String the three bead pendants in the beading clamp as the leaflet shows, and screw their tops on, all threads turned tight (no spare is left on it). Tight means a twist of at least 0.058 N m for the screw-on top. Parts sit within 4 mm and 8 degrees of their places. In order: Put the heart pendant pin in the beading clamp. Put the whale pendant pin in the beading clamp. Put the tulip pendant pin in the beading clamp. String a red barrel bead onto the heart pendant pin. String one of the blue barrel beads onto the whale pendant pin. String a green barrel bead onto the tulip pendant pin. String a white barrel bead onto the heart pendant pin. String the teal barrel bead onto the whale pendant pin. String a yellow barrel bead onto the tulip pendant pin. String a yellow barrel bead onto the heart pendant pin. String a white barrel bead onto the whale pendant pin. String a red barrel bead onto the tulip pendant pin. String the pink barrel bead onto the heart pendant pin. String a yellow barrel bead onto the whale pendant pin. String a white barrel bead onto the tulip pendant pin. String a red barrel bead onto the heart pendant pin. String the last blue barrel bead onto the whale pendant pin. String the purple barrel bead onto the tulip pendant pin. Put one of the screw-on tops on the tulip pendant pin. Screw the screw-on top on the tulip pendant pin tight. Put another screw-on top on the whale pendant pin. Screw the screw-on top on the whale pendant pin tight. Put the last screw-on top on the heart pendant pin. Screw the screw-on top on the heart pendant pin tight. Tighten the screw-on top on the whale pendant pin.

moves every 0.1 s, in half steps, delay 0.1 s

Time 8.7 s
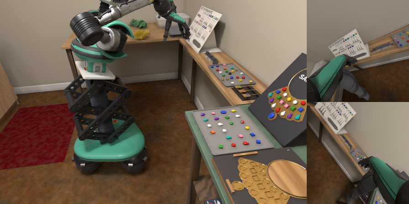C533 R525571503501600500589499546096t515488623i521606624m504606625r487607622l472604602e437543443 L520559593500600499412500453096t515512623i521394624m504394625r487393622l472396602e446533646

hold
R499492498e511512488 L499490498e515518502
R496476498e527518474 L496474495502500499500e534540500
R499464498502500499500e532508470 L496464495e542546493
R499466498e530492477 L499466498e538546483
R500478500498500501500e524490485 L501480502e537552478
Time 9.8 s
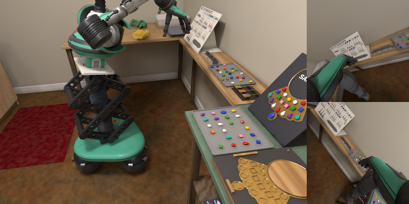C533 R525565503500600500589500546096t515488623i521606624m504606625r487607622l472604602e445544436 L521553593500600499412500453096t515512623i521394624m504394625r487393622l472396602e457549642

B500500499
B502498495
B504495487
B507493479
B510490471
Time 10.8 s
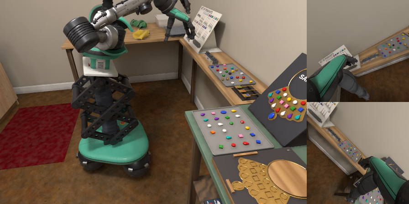C533 R526564473501600500596499526096t515488623i521606624m504606625r487607622l472604602e434544425 L541552562500600499404500473096t515512623i521394624m504394625r487393622l472396602e490549623

B522476431
B524474427
B525472423
B525471420
B525471419
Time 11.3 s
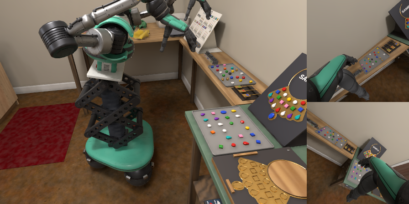C533 R519564435501600500600499499096t515488623i521606624m504606625r487607622l472604602e416544413 L557553516500600499400500501096t515512623i521394624m504394625r487393622l472396602e525549588

B526471418
B527470417
B526470417
B525471419
B525472422
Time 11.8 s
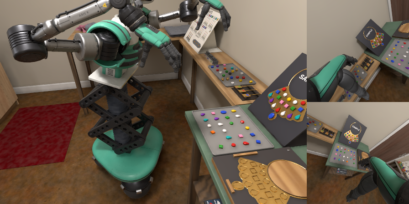C533 R498565396500600500595500468096t515488623i521606624m504606625r487607622l472604602e394544407 L559553461500600499405500531096t515512623i521394624m504394625r487393622l472396602e551549540

B525473425
B523475428
B521477433
B520478438
B518480444
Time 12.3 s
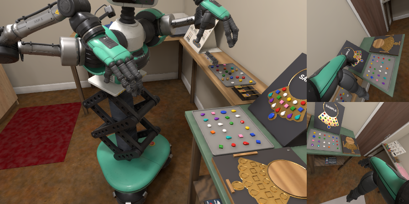C533 R471564369501600500583499444096t515488623i521606624m504606625r487607622l472604602e374544407 L548552416500600499417500555096t515512623i521394624m504394625r487393622l472396602e561549495

B516483451
B514486458
B512488465
B509491473
B506494482
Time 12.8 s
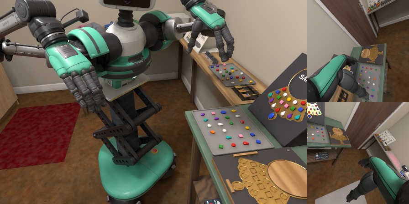C533 R453565358501600500574499432096t515488623i521606624m504606625r487607622l472604602e363544410 L536553392500600499426500567096t515512623i521394624m504394625r487393622l472396602e561549469

B503497490
hold
hold
R501498502
hold
